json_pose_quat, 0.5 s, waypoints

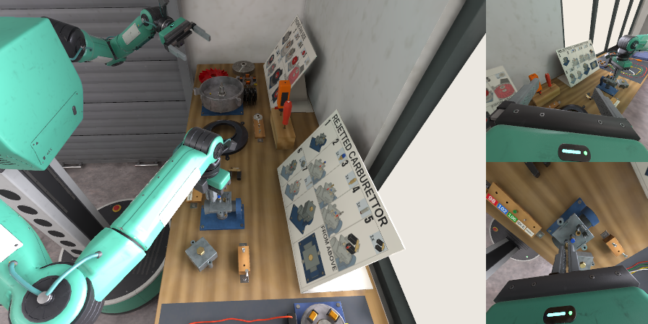R 575 -115 137, 0 0 -100, 89 -45 0, 6. L 475 350 360, 80 -55 -23, -59 -77 -22, 110. Base. Camera 694 -529 764, -4 66 -75, 100 6 0
{"right": {"position": [0.575, -0.115, 0.137], "rotation": [0.001, -0.851, -0.525, 0.002], "gripper": 0.006}, "left": {"position": [0.475, 0.350, 0.360], "rotation": [0.113, 0.717, -0.317, 0.610], "gripper": 0.110}, "base": [0.000, 0.000, 0.000]}

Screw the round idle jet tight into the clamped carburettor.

{"right": {"position": [0.575, -0.115, 0.130], "rotation": [0.000, -0.873, -0.487, 0.002], "gripper": 0.000}, "left": {"rotation": [0.113, 0.717, -0.318, 0.610]}}
